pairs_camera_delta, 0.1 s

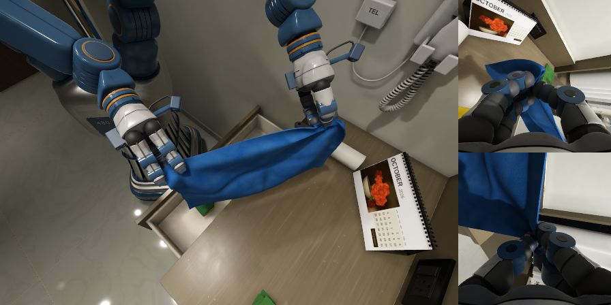R -103 24 346, 59 80 -9, 18 -24 -95, 0, tips 0 -5 116, 16 9 120, -20 5 118. L 182 -70 399, 34 93 13, -18 20 -96, 0, tips 0 9 112, 16 -10 114, -16 -10 114. Camera 1420, -2 -48 -88

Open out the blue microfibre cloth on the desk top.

R: position x=+21 y=+23 z=-9 rotation rx=-2.4 ry=+3.1 rz=+1.2 thumb thumb_x=+0 thumb_y=+13 thumb_z=-9 index index_x=-1 index_y=-13 index_z=-7 middle middle_x=+5 middle_y=-8 middle_z=-4 | L: position x=+22 y=+25 z=-12 rotation rx=-4.8 ry=+1.9 rz=-0.9 thumb thumb_x=+0 thumb_y=-6 thumb_z=-4 index index_x=-1 index_y=+5 index_z=-3 middle middle_x=+1 middle_y=+5 middle_z=-3
